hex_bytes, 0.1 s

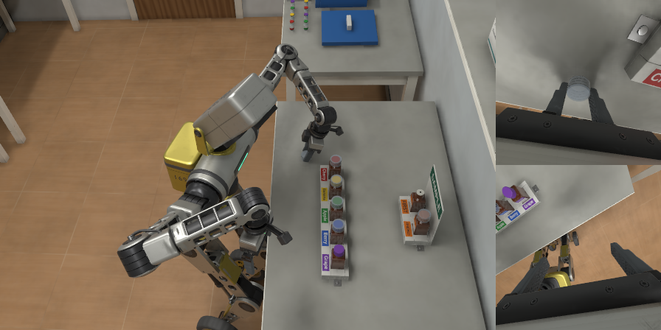R -58 1144 674, 0 100 0, -38 0 -93, 110. L 112 1445 1260, -31 95 1, -3 0 -100, 38. Base. Camera 1469, -6 76 64, 100 8 0

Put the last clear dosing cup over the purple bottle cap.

8008008008008008000007BD881734800800800AC9800800800
